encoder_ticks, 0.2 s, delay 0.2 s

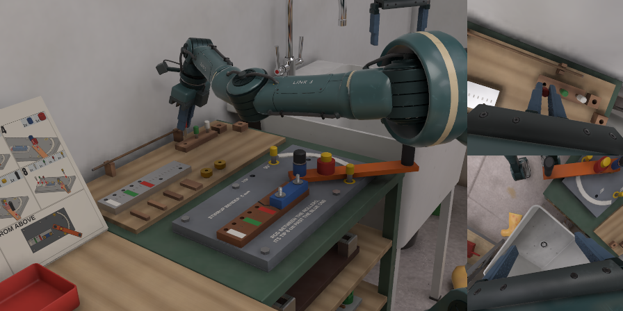R joints 116 8 -95 71 114 -97 63, 481 1 264, 0 0 -100, 0 100 0, 110. L joints 74 41 -56 41 53 -80 -140, 636 507 60, 24 21 -95, 70 -71 2, 12. Torso joints 363. Base. Camera -681 700 581, 88 -21 -42, -26 -97 -5
3365,2143,969,2855,3350,940,2765,110,2892,2513,1409,2512,2656,1133,456,12,363,0,0,2048

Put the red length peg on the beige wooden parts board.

3365,2143,969,2854,3350,940,2765,110,2894,2500,1404,2485,2652,1151,428,0,363,0,0,2048
